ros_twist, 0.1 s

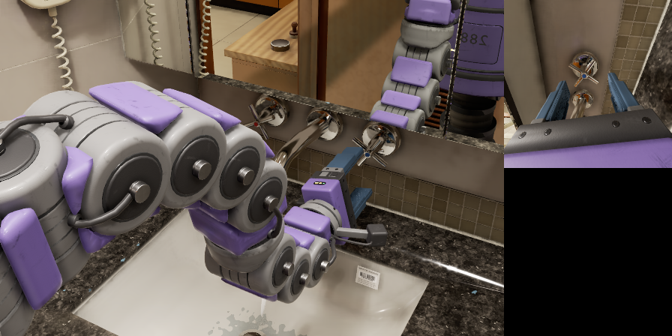R 826 -5 138, 100 0 0, 0 -26 -97, 64. Camera 2 -328 753, 70 44 -56, 51 -86 -3

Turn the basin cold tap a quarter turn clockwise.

twist: {linear: {x: 0.143, y: 0.005, z: 0.022}, angular: {x: 0.00, y: 0.00, z: 0.00}}
gripper: {position: 0.064}
